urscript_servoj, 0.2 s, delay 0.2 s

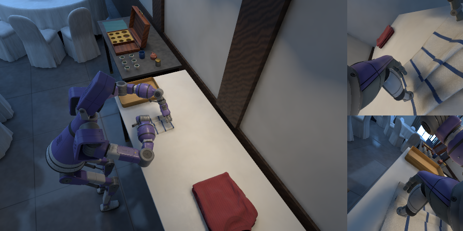R joints 97 27 -81 109 78 -58 -12, 410 78 40, 0 1 -100, 0 100 1, 53, tips 15 13 124, 21 81 125, 4 80 125, -12 81 122. L joints 102 30 -74 65 101 -62 -69, 632 86 39, 22 1 -98, 1 100 1, 52, tips 15 -13 124, 21 -80 125, 4 -81 125, -13 -81 121. Torso joints 382. Base. Camera 198 -1021 1416, 27 61 -75, 93 -37 4
servoj([1.7014, 0.4665, -1.4052, 1.8986, 1.3672, -1.0178, -0.2142]) # right
rq_move(115) # right
set_thumb([0.015, 0.013, 0.124]) # right
set_index([0.021, 0.081, 0.125]) # right
set_middle([0.004, 0.080, 0.125]) # right
set_ring([-0.012, 0.081, 0.122]) # right
servoj([1.7861, 0.5187, -1.2963, 1.1342, 1.7566, -1.0761, -1.1956]) # left
rq_move(116) # left
set_thumb([0.015, -0.013, 0.124]) # left
set_index([0.021, -0.080, 0.125]) # left
set_middle([0.004, -0.081, 0.125]) # left
set_ring([-0.013, -0.081, 0.121]) # left
set_torso([0.382])
set_base([0.000, 0.000, 0.0000])

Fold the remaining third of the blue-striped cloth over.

servoj([1.6275, 0.5422, -1.3584, 1.9246, 1.4115, -0.9029, -0.3163]) # right
set_thumb([0.015, 0.012, 0.124]) # right
set_index([0.021, 0.081, 0.126]) # right
set_middle([0.004, 0.081, 0.126]) # right
set_ring([-0.013, 0.080, 0.122]) # right
servoj([1.8731, 0.4777, -1.4123, 1.1444, 1.6785, -1.0978, -1.0598]) # left
rq_move(115) # left
